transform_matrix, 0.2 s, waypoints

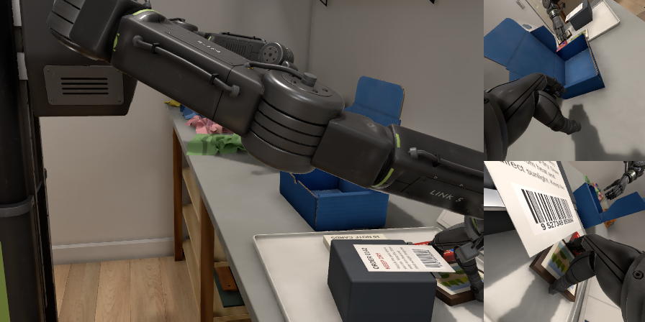R 584 -345 17, 27 5 -96, -18 98 0, 81, tips 10 1 106, 19 97 101, 3 96 104, -12 102 98, -26 94 81. L 497 179 116, 0 0 -100, -42 91 0, 61, tips 13 -3 104, 18 -76 105, 3 -76 105, -11 -76 102, -23 -78 91. Base. Camera 120 -913 390, 21 94 -28, 98 -21 3
right matrix: -0.946 -0.176 0.272 0.584 -0.169 0.984 0.046 -0.345 -0.276 -0.003 -0.961 0.017; gripper: 0.081; thumb: 0.010 0.001 0.106; index: 0.019 0.097 0.101; middle: 0.003 0.096 0.104; ring: -0.012 0.102 0.098; little: -0.026 0.094 0.081
left matrix: -0.910 -0.416 0.004 0.497 -0.416 0.910 -0.001 0.179 -0.003 -0.003 -1.000 0.116; gripper: 0.061; thumb: 0.013 -0.003 0.104; index: 0.018 -0.076 0.105; middle: 0.003 -0.076 0.105; ring: -0.011 -0.076 0.102; little: -0.023 -0.078 0.091
base: 0.000 0.000 0.000

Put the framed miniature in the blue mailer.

right matrix: -0.946 -0.176 0.272 0.584 -0.170 0.984 0.047 -0.345 -0.276 -0.002 -0.961 0.020; gripper: 0.067; thumb: 0.011 0.018 0.107; index: 0.019 0.091 0.104; middle: 0.003 0.085 0.106; ring: -0.012 0.101 0.097; little: -0.027 0.094 0.082
left matrix: -0.910 -0.415 0.004 0.498 -0.415 0.910 -0.001 0.179 -0.003 -0.002 -1.000 0.116; gripper: 0.060
